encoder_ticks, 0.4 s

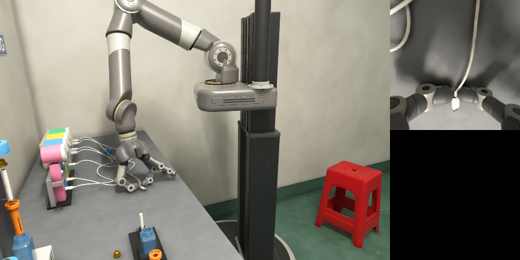R joints 0 55 30 122 -56 23 -150, 386 228 4, -15 11 -98, -83 -55 6, 5, tips 0 -15 157, 30 125 157, 0 13 160, -30 125 157. Torso joints 830. Base. Camera 234 1105 462, -6 -96 -28, -100 7 -4
2045,2676,2387,3437,1407,2309,347,5,0,-15,157,30,125,157,0,13,160,-30,125,157,830,0,0,2048

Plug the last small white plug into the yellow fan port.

2043,2679,2386,3436,1407,2310,347,0,0,-11,158,30,125,157,0,9,160,-30,125,157,830,0,0,2048
